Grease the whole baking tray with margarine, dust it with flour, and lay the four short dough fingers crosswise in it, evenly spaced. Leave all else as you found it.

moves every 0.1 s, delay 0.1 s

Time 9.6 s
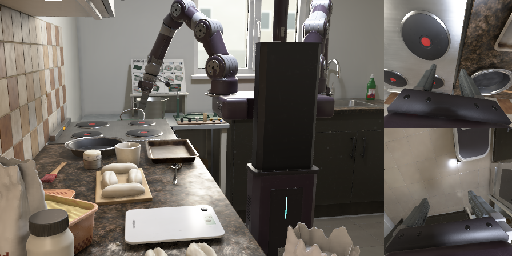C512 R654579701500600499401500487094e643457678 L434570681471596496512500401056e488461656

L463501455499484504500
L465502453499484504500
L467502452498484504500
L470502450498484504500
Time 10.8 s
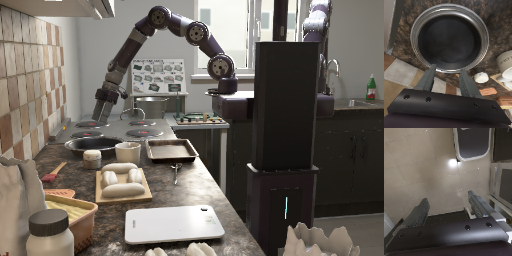C512 R654579700500600499401500487094e642457678 L402575617471590469573499431056e468472632

L492505443497484503500
L494506442497485503500
L495507443497485503500
L496508443497485502500
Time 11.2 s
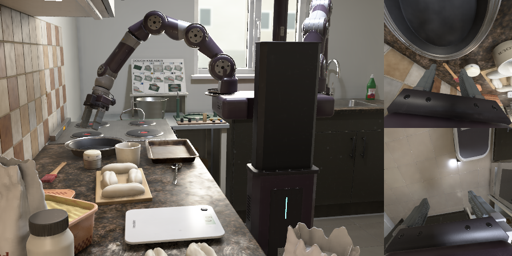C512 R654579700500600499401500487094e642457678 L399579593476588460586500449056e463478621

L498507444496484502500
L500508446496483502500
L502509447496482502500
L504509446495481501500
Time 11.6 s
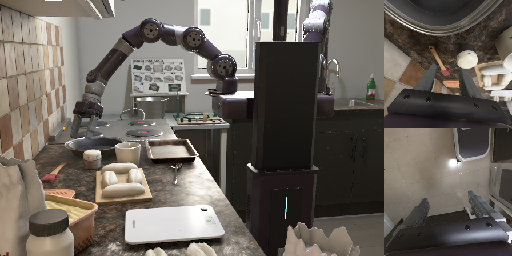C512 R654579700500600499401500487094e642457677 L399583573485586452595500469056e459487611

L504509446495481501500
L504510449496483501500
L504508456496485501500
L504506464496488501500
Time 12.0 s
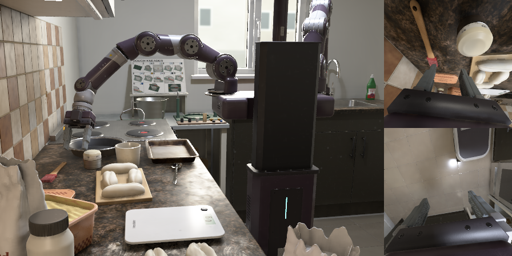C512 R654579700500600499401500487094e642457678 L400587552498584445600499494056e456500601

L504504475497491501500
L503503483498494501500
L501500492
L501499498
